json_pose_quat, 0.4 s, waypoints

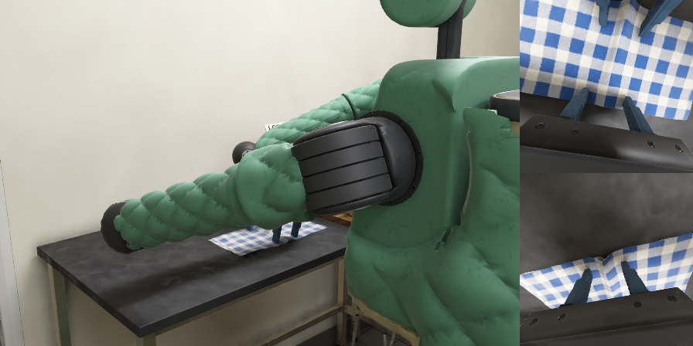R 741 -142 16, -23 0 -97, 0 -100 0, 53. L 619 -142 15, 24 0 -97, 1 -100 0, 62. Base. Camera -460 851 583, 74 -62 -25, -64 -77 -1
{"right": {"position": [0.741, -0.142, 0.016], "rotation": [0.001, -0.993, 0.000, 0.118], "gripper": 0.053}, "left": {"position": [0.619, -0.142, 0.015], "rotation": [0.001, -0.992, -0.004, -0.122], "gripper": 0.062}, "base": [0.000, 0.000, 0.000]}

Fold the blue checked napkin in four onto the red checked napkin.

{"right": {"position": [0.738, -0.142, 0.013], "rotation": [0.002, -0.993, 0.000, 0.118], "gripper": 0.033}, "left": {"position": [0.617, -0.142, 0.012], "gripper": 0.044}}
